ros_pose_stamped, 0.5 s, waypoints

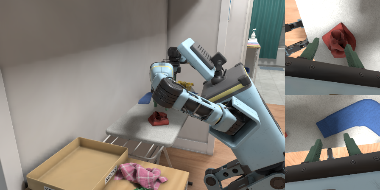R 430 -236 1031, 0 0 -100, 1 -100 0, 55. L 431 109 995, 0 0 -100, 92 -38 0, 66. Base. Camera 162 1256 1466, 29 -90 -33, -95 -31 -1
right_pose: {position: {x: 0.4298, y: -0.2361, z: 1.0309}, orientation: {x: -1.000, y: -0.007, z: 0.000, w: 0.001}}
right_gripper: {position: 0.0552}
left_pose: {position: {x: 0.4309, y: 0.1090, z: 0.9950}, orientation: {x: 0.831, y: 0.557, z: 0.001, w: 0.001}}
left_gripper: {position: 0.0657}
base: {forward: 0.0000, left: 0.0000, turn_left: 0.000}

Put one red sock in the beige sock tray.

right_pose: {position: {x: 0.4297, y: -0.2362, z: 1.0310}, orientation: {x: -1.000, y: -0.007, z: 0.000, w: 0.001}}
left_pose: {position: {x: 0.4219, y: 0.0429, z: 0.9444}, orientation: {x: 0.722, y: 0.691, z: 0.005, w: 0.009}}
